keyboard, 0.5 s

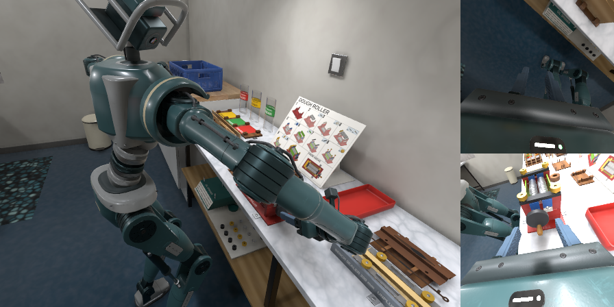R 218 504 570, -38 41 83, 91 1 42, 70. L -314 422 1195, 0 100 0, 73 0 -69, 34. Base. Camera 597, 2 48 88, 100 -4 0

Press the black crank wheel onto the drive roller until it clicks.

R> d15 r72 s33
